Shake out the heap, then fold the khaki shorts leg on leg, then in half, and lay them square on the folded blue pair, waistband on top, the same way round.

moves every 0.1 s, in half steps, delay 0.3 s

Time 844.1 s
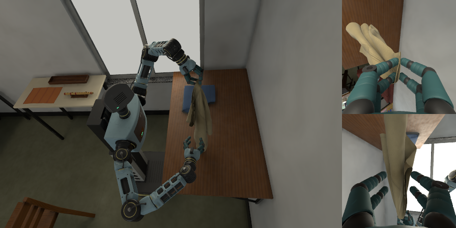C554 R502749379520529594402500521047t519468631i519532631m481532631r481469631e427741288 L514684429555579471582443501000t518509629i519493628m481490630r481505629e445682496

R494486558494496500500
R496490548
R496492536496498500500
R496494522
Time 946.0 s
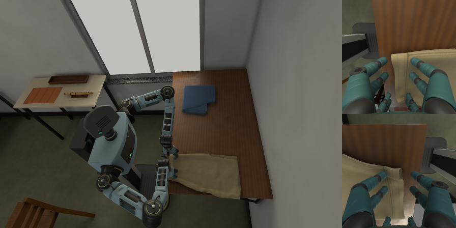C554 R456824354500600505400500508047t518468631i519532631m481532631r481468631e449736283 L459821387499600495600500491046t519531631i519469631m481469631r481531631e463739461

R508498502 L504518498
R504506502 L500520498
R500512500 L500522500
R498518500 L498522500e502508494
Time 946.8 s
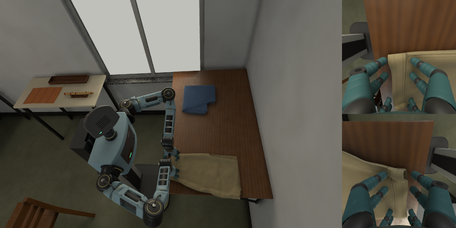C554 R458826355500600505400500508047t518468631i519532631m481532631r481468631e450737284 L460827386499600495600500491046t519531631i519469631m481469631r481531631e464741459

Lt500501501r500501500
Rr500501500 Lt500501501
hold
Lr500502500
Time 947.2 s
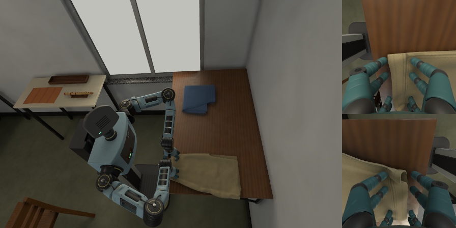C554 R458827355501600505400501508047t518469631i519532631m481532631r481468631e450738284 L460827386500600495600499491046t519531631i519469631m481469631r481531631e464741458

Lt500502501
Rt500503499i500495499m500495499r500505499 Lt500498500i500504499m500504499r500496499
Rt500509498i500486497m500486497r500514497 Lt500492499i500512498m500512498r500487498
Rt500515497i500478494m500478494r500522494 Lt500487497i500520495m500520495r500479495
Rt500514497i500480494m500480494r500520494 Lt500486497i500519495m500519495r500480495
Rt500512497i500484495m500484495r500516495 Lt500486497i500517495m500516495r500482494
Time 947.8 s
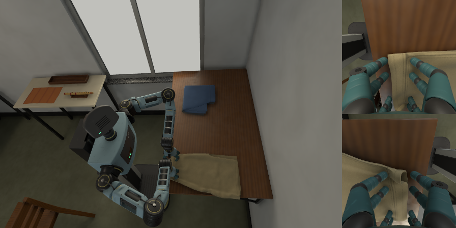C554 R458828354501600505400501508039t518471630i519527630m481527630r481472630e450738284 L460827386501600495600499491041t519529630i519473630m481473630r481528630e464741458

Rt500506500i500494500m500494500r500506500 Lt500492499i500508499m500507499r500492498
Rt500502501i500500502m500500502r500500502 Lt500495500i500504500m500502501r500497500
Rt500500502i500503503m500503503r500497503 Lt500497501i500500501m500498502r500501502
Rr500498502 Lt500494500i500506499m500503500r500496500
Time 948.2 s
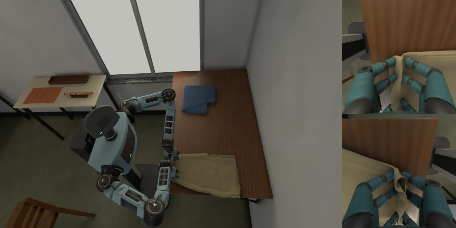C554 R458828354501600505400500508008t518485627i519509626m481509626r481490626e450738284 L460828386500600495600499491014t518518628i519488627m481490626r481510626e464742458

Ri500502501m500503501r500497502
Rt500504500i500496499m500496499r500503500 Lt500489497i500514495m500511496r500489496
Rt500507498i500490496m500491496r500508497 Lt500486495i500517492m500514494r500486493
Rt500513495i500481491m500482492r500517492 Lt500480492i500525486m500522488r500477487
Rt500519491i500473484m500475485r500525485 Lt500479491i500528484m500523486r500475485
Rt500518492m500475485r500525485 Lt500480491m500524486r500475485
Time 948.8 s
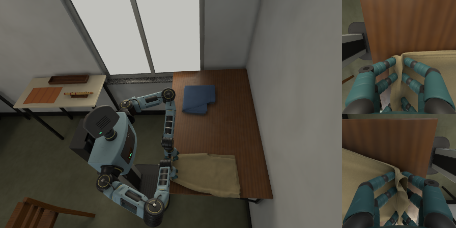C554 R458828354501600505400500508009t518486629i519512629m481510628r481490628e450738284 L460827386500600495600499491012t518516629i519488629m481491627r481509628e464741458

Rr500526484 Lt500483492i500526484m500525485r500474484
Ri500476485
Rt500518491m500475484
hold
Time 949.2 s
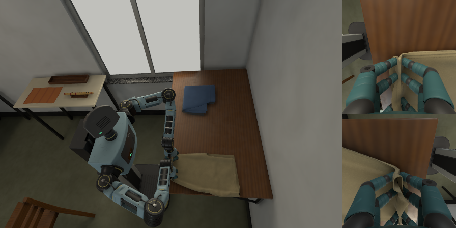C554 R458828355501600505400500508001t518489628i519507627m481508627r481492628e450738284 L460827386500600495600500491004t518511628i519490628m481492627r481509628e464742458

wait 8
R498500500 L498500502
R498494500 L498496502
R500486500 L498488502
R500480500 L500482502i500527484
R502472500 L500472502
R502466500 L502466500
R502462500 L502462500t500483492i500527483
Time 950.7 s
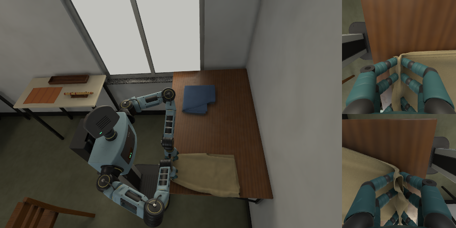C554 R458826354500600505400500508001t518490628i519507627m481508627r481492628e449737284 L460826386500600495600500491004t518510628i519490628m481492627r481509628e464741459

R502460500 L502462500
R502464500 L502464500r500473484
R502468500 L502468500
R502474500 L500474500m500526484
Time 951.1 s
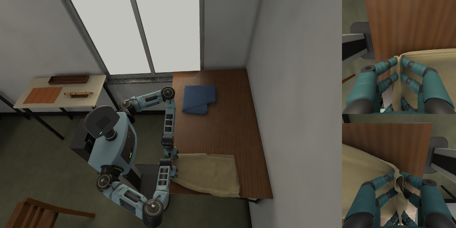C554 R459821354500600505400500508001t518490628i519507627m481508627r481492628e449735283 L461821386499600495600500491004t518510628i519490629m481492628r481509628e463738460

R500480500 L500480500i500528483r500473483
hold
hold
R498498500 Lt500483491i500528482
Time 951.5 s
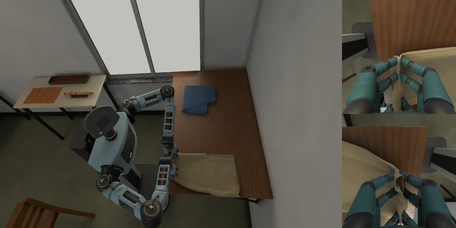C554 R460816354500600505400500508001t518490628i519507627m481508627r481492628e448732282 L461816386499600495600500491004t518510628i519490629m481492628r481508628e463736461

hold
hold
R502490500 L502490502
R506482500e498486498 L506480502
R514468500e498478500 L514468500
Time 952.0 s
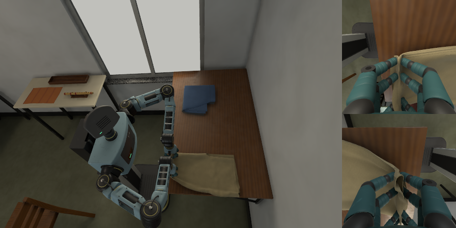C554 R460815354500600505400500508001t518490628i519507627m481508627r481492628e448732282 L462815386499600495600500491003t518510628i519490629m481492628r481508628e463736461

R520458500 L520458500
R530446498 L530446498
R538438498 L536438498
R544436498 L544436498
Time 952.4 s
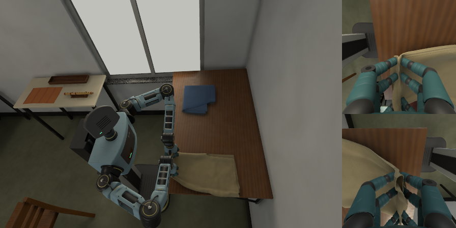C554 R461812354500600505400500508001t518490628i519507627m481508627r481492628e448731281 L463812386499600495600500491003t518510628i519490629m481492628r481508628e463735461

R548436498 L550438498
R554440496 L554442498
R558444496 L558444498
R562448496 L562446498
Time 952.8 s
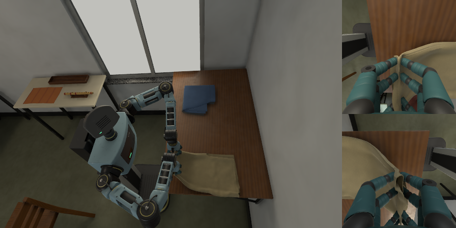C554 R469802354500600505400500508001t518490628i519507627m481507627r481492628e447726281 L470802386499600495600500492003t518510628i519490629m481492628r481508628e462730462

R564450496 L564450496e502480486
R562458496 L562458496e504484482
R556466496 L556466496e504488484
R544474498 L544474498e504492486
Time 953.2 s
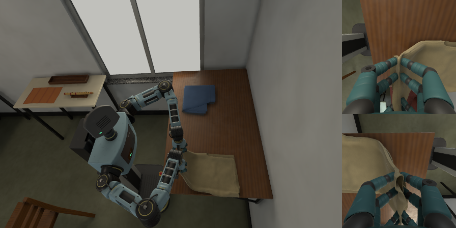C554 R478793354500600505400499508001t518490628i519507627m481507627r481492628e447723282 L480793385499600495600500491003t518510628i519490629m481492628r481508628e462727461

R534480498 L534480498
hold
hold
hold
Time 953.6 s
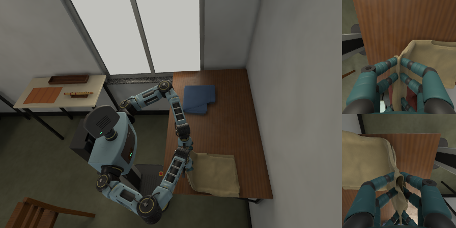C554 R486789353500600505400499508001t518490628i519507627m481507627r481492628e448723284 L488789385499600495600501491003t518510628i519490629m481492628r481508628e463725459

L500498502
hold
hold
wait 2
B503500500
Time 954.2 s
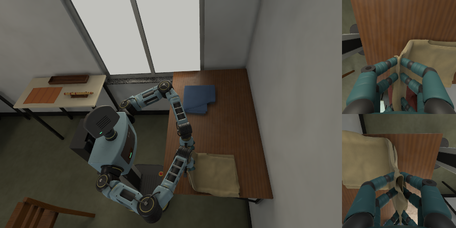C554 R488788353500600505400500508001t518490628i519507627m481507627r481492628e449722285 L490788385499600495600500491003t518510628i519490629m481492628r481508628e463725458

B510500500
B521501500
B532501500
B540501500
B546501500
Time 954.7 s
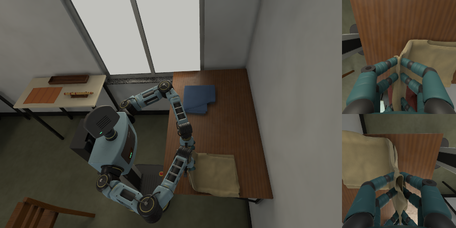C554 R490787353501600505400500508001t518490628i519507627m481507627r481492628e453722285 L492787384500600495600500492003t518510628i519490629m481492628r481508628e467725458

B548501500
B548501499
B545501499
B539501500
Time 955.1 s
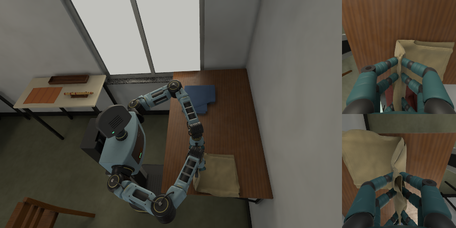C554 R509788352500600505400500508001t518490628i519507627m481507627r481492628e472722284 L511788383499600495600500492003t518510628i519490629m481492628r481508628e486725457

B530501500
B520501500
B510501500
hold
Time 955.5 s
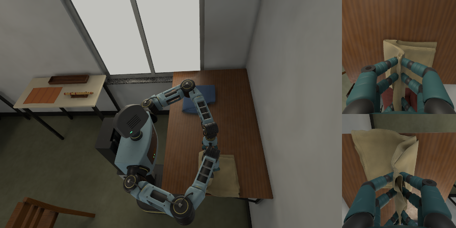C554 R527788351500600505400500508001t518490628i519507627m481507627r481492628e488722283 L529788382499600495600500491003t518510628i519490629m481492628r481508628e503725456

hold
hold
hold
hold
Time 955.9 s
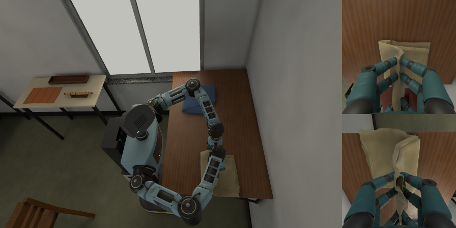C554 R530788351500600505400500508001t518490628i519507627m481507627r481492628e490722283 L532788382500600495600500491003t518510628i519490629m481492628r481508628e505725456

hold
hold
hold
R498498500
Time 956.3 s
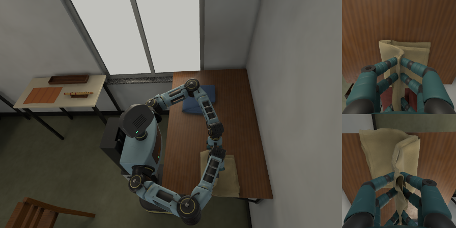C554 R530788351500600505400500508001t518490628i519507627m481507627r481492628e491722283 L532788382499600495600500491003t518510628i519490629m481492628r481508628e505725456

hold
hold
hold
hold
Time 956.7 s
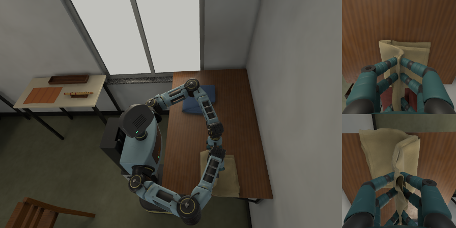C554 R530788351500600505400500508001t518490628i519507627m481507627r481492628e491722283 L532788382500600495600500491003t518510628i519490629m481492628r481508628e505725456

hold
R504502500 L504502500500500500500
R510506500500500502500 L510508500500500502500
R518514498 L518514500
R526520498500500504500 L526520500500500504500
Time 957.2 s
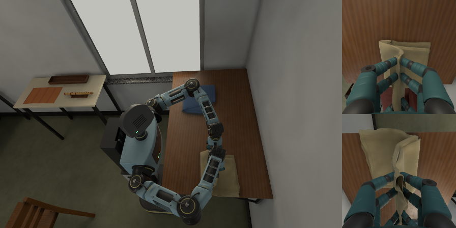C554 R530788351500600505400500508001t518490628i519507627m481507627r481492628e491722283 L532788382499600495600500491003t518510628i519490629m481492628r481508628e505725456

R534526498500500504500 L534526498500500504500
R540530496500500504500 L540532498500500506500
R544536496500500504500 L542534498500500506500
R546538496500500504500 L544538498500500506500
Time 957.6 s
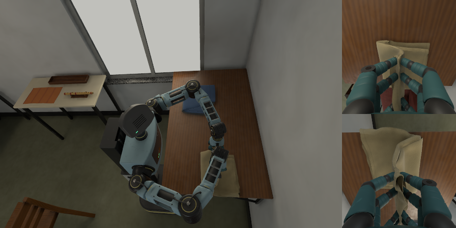C554 R534791351498600505400497508001t518490628i519507627m481507627r481492628e492724285 L536791382497600495600503491003t518510628i519490629m481492628r481508628e506727454

R544540496500500504500 L544538498502500506500
R544540498502502504500 L542540498502500506500
R542542498502502504500i500475484 L542542498500500506500
R542542498500500504500 L540542498500500506500
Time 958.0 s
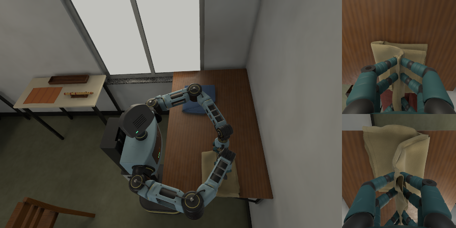C554 R542797350495600505401494508001t518490628i519507627m481507627r481492628e495729290 L543797382493600495599507491003t518510628i519490629m481492628r481508628e508731449

R540544498500498504500 L538544498500500506500
R538544498500498504500 L538544500500498506500
R538544498500498504500 L536546500500496504500
R536546498500498504500m500474484 L536546500500496504500
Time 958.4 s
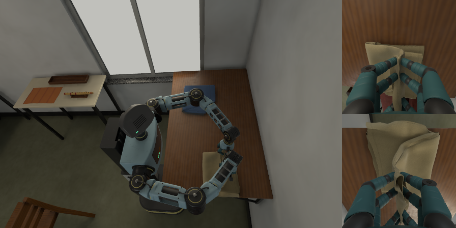C554 R549804350491599506401491508001t518490628i519507627m481507627r481492628e498734296 L550804381488599496599511491003t518510628i519490629m481492628r481508628e510736443

R536548498500498504500 L536548498502496504500
R534548498500496504500r500526484 L534548500502498506500
R530544498500496504500 L530546500502498504500
R526540500 L524540500500498504500
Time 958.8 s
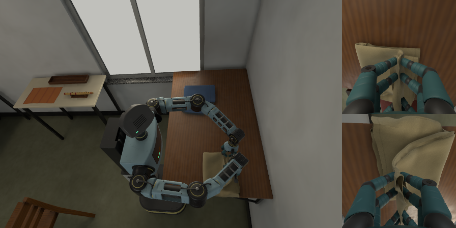C554 R555811350488599506401487507001t518490628i519507627m481507628r481492628e500740304 L557811381484599495599515493003t518510628i519490629m481492628r481508628e510741435

R518530500500498502500 L518532500500498502500
R512522500 L512522500
hold
R500506500
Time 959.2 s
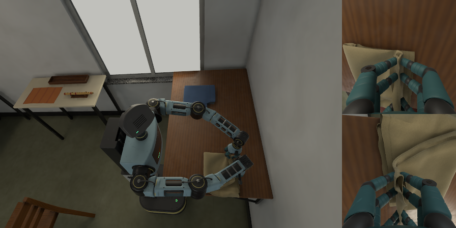C554 R560818350485599506401485505001t518490628i519507627m481507628r481491628e500746315 L561818381481598495598519495003t518509628i519490629m481492628r481508628e509747425

L498502502
L496500502500500500500
hold
hold
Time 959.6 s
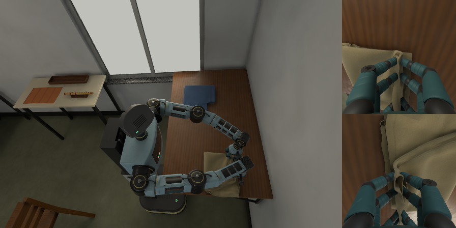C554 R561820350485599506401484505001t518490628i519507627m481507628r481491628e500748320 L563820381481598496598519495003t518509628i519490629m481492628r481508628e508748422

hold
hold
R494498498
R492498498 L494498502
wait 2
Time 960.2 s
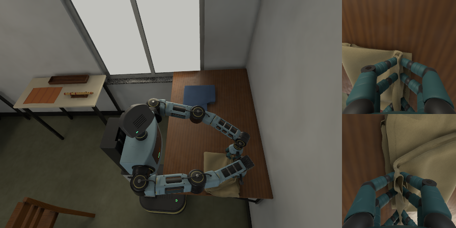C554 R561820350485599506401485505001t518490628i519507627m481507628r481491628e500748320 L563820381481598495598519495003t518509628i519490629m481492628r481508628e508749421

R494498498
hold
hold
hold
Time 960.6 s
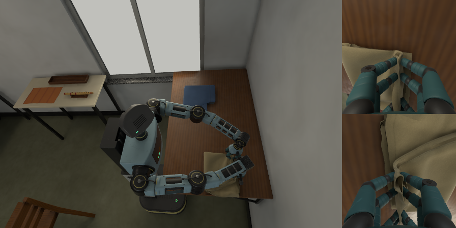C554 R561820350485599506401485505001t518490628i519507627m481507628r481491628e500748318 L562820381481598495598519495003t518509628i519490629m481492628r481508628e508749422

hold
Rt500516493i500477487m500477486r500524486 Lt501485493i500526484m500524485r500476485
Rt500507498i500489495m500489495r500512495 Lt501494498i500514493m500512494r500488494
Rt500496502i500505502m500505502r500496502 Lt500505502i500498500m500496501r500504501
Rt500492502i500510503m500510503r500491503 Lt500508503i500492502m500491503r500510503
Rt500491502i500511503m500512503r500490503 Lt500508503i500491502m500489503r500511503
Ri500509502m500508502 Lt500506502i500492501m500492502
Rt500498501i500503501r500497501 L494498502t500502501i500497501m500497501r500503501
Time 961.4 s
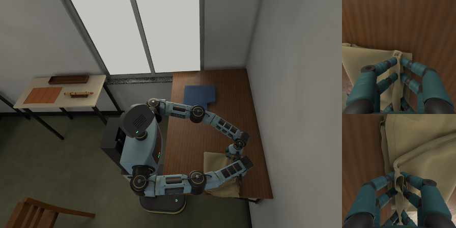C554 R561820349485599506401485505006t518488630i519510629m481509629r481490629e500748318 L562820381481598495598519495008t518513629i519488630m481490628r481510629e508748422

Rt500501500m500501500r500499500
R496498500t500497500i500503500m500504500r500496500 L496498502t500503499i500497500m500496500r500503500
R498498500500500498500 L498498502500500496500
R500498500500500496500t500493500i500506500m500507500r500493500 L500498500t500506500i500494500m500493500r500507500
